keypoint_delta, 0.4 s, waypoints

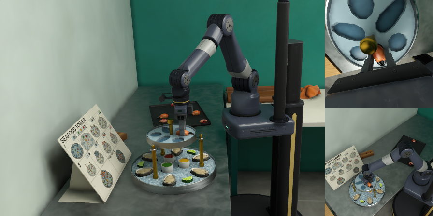R 47 568 1384, 0 100 0, 14 0 99, 33. Base. Camera 761, -2 32 95, 100 7 0

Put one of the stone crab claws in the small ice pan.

R500502500499499487502500511 B500500500
